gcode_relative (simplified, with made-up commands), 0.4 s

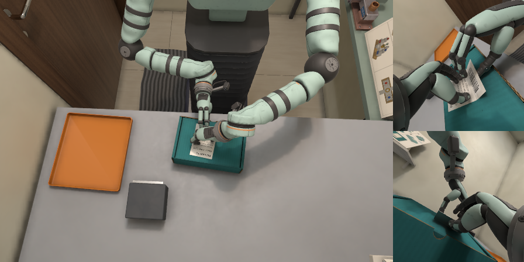R 457 -64 955, 83 11 -55, 56 -18 81, 17, tips 13 24 104, 17 53 105, 3 54 105. L 499 -66 939, 0 2 -100, -7 100 2, 34, tips 12 -16 104, 18 -63 106, 4 -63 105. Base. Camera 765 -70 1779, -33 -3 -94, -5 100 -1

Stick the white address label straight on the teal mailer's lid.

T1 G91 G1 X-19.2 Y2.8 Z-0.5 A0.0 B0.0 C0.0 S25.0
T1 M100 (thumb) -0.2 -1.5 0.0
T1 M100 (middle) 1.0 -0.5 0.2
T2 G91 G1 X0.4 Y0.1 Z-0.3 A0.0 B0.0 C0.0 S33.2
T2 M100 (index) 0.3 0.6 -1.4
